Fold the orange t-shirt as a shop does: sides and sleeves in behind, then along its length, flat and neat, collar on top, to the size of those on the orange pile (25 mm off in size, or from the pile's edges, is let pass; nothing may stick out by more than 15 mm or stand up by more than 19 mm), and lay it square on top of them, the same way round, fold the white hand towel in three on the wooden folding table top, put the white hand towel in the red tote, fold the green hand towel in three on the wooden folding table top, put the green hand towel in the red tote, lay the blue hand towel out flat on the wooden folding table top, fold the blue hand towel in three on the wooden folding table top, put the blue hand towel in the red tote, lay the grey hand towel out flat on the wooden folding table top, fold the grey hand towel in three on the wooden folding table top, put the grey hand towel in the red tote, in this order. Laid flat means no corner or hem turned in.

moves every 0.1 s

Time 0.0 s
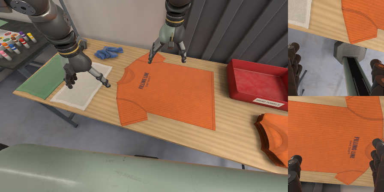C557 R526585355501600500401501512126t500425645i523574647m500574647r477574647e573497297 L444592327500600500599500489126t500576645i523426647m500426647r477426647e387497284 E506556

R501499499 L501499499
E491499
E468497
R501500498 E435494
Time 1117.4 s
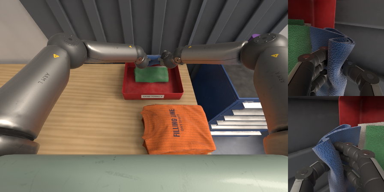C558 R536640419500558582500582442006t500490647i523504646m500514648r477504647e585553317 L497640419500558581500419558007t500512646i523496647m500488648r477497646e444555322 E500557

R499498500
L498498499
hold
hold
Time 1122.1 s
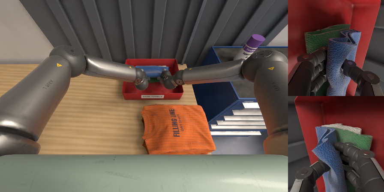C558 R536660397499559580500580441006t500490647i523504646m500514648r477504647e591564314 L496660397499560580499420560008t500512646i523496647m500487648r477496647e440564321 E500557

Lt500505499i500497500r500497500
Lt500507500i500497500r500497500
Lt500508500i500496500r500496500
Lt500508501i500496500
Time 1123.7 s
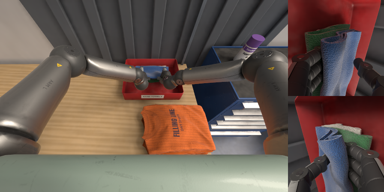C558 R536660397499559580500580441011t500484646i523509647m500512647r477508647e591564314 L496660397499560580499420560037t500543645i523489647m500488647r477488647e440564321 E500557

Rt500494499r500503499
Rt500493500r500502500
Rt500492500
Rt500491500
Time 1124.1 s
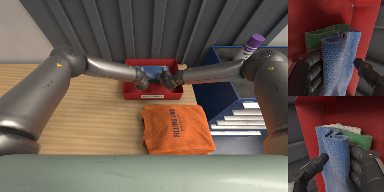C558 R536660397499559580500580441017t500477646i523511647m500511647r477511647e591564314 L496660397499560580499420560037t500543645i523489647m500488647r477488647e440564321 E500557

Rt500491500
Rt500491500
Rt500491500
Rt500491500
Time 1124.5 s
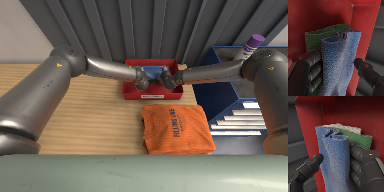C558 R536660397499559580500580441027t500467646i523511647m500511647r477511647e591564314 L496660397499560580499420560037t500543645i523489647m500488647r477488647e440564321 E500557

R500500498498500500500t500491499 L499499498499500500500
R500500497497500500500t500493499 L499500497497500500500
R499500496495500500500 L500500496495500500500
R499501495493500499500 L500500495494501500500
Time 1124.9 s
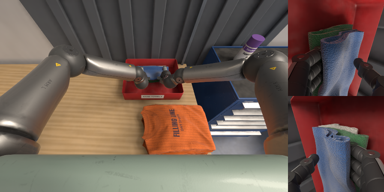C558 R536660396499563578500578437035t500459645i523511647m500511647r477512647e592563314 L496660396499563578499422563037t500543645i523489647m500488647r477488647e439564321 E500557

R500501495493500499500 L500500494493501500500
R499501495493500500500 L499500494493500500500
R499500495493500500500 L499500494493500500500
R500500495493500500500 L500500494493500500500
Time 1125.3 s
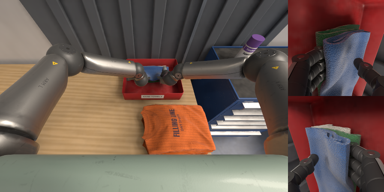C558 R536661394500572569501569428036t500458645i523511647m500511647r477512647e592563314 L496661393500572570500430572037t500543645i523489647m500488647r477488647e438563321 E500557

R500500494493500500500 L500500494493500500500
R499501493493500500500 L499500494493500500500
R499500493493500500500 L499501494493500500500
R499500493493500500500 L500500493493500500500
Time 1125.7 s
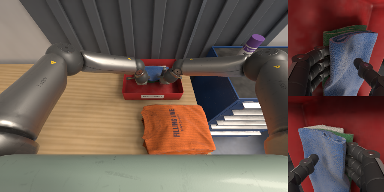C558 R536662391499578562500562422036t500458645i523511647m500511647r477512647e592562314 L496662391500578563500437578037t500543645i523489647m500488647r477488647e438562321 E500557

R500500493494500499500 L500500492494500500500
R500500493495500499500 L499500493495500500500
R499499493496500500500 L499500494496500500500
R499499494497500500500 L499499494497500500500
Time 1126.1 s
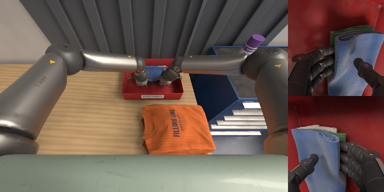C558 R536663388500583556501556417036t500458645i523511647m500511647r477512647e591562314 L496662388500583556500444583037t500543645i523489647m500488647r477488647e438562321 E500557

hold
hold
hold
R500499496499500500500 L500500496499500500500
R500499492497500500500 L500500493497500500500
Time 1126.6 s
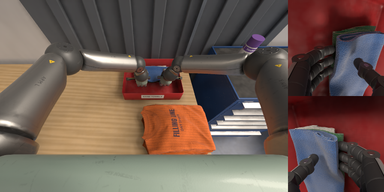C558 R536663387500584554501554416036t500458645i523511647m500511647r477512647e591561314 L496663387500584554500446584037t500543645i523489647m500488647r477488647e438562321 E500557

R500499490496500500500 L500499490496500500500
R499498490496500500500 L499498489495500500500
R499497489494500500500 L500497489494500500500
R499495490493500500500 L500495490494500500500
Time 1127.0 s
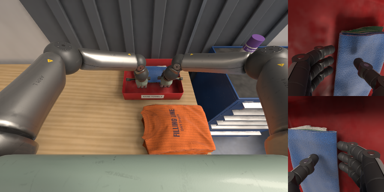C558 R536662383500588547501547412036t500458645i523511647m500511647r477512647e592561314 L497662383500588547500453588037t500543645i523489647m500488647r477488647e437561322 E500557

R500493492494500500500e495492503 L500493492494500500500
R500491493496500500500 L499492494495500500500
R499489495497500500500 L499490495497500500500
R499488497497500500500 L499488496498500500500e502491501
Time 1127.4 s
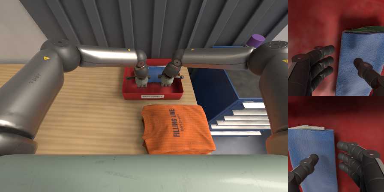C558 R536658381499591542500542409036t500458645i523511647m500511647r477511647e591557315 L496659380500591541500459591037t500543645i523489647m500488647r477488647e437559322 E500557

R499488498497500500500 L499487498497500500500
R499487499497500500500 L500487499
R500487500 L500488500498500500500
R500487501499500500500 L499488501
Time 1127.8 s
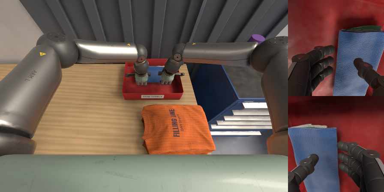C558 R536654380499592539501539408036t500458645i523511647m500511647r477511647e591554315 L496654380500592539500461592037t500543645i523489647m500488647r477488647e437555322 E500557

R500488501 L500487502499500500500
R499487502499500500500 L499487502499500500500
R499487503 L499487503499500500500
R499487503499500500500 L499488503
